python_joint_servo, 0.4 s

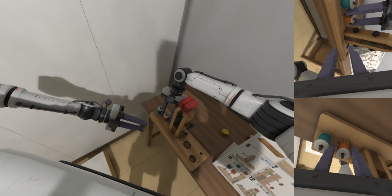R joints 77 7 -88 58 93 -87 77, 490 -6 58, -23 11 -97, -44 -90 0, 44. L joints 93 66 -137 118 12 20 151, 371 103 102, 19 -88 -44, 35 -36 86, 33. Torso joints 392. Base. Head 15 47. Camera 147 21 561, 66 18 -73, 26 -97 0
right.servo_j([1.338, 0.118, -1.535, 1.018, 1.626, -1.516, 1.347])
right.gripper.move(0.044)
left.servo_j([1.630, 1.143, -2.397, 2.055, 0.217, 0.346, 2.629])
left.gripper.move(0.033)
torso.move(0.392)
base.move(0.000, 0.000, 0.000)
head.move(0.263, 0.820)

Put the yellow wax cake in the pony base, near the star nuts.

right.servo_j([1.367, 0.123, -1.535, 1.017, 1.649, -1.534, 1.344])
left.servo_j([1.627, 1.143, -2.395, 2.054, 0.217, 0.346, 2.627])
head.move(0.262, 0.820)
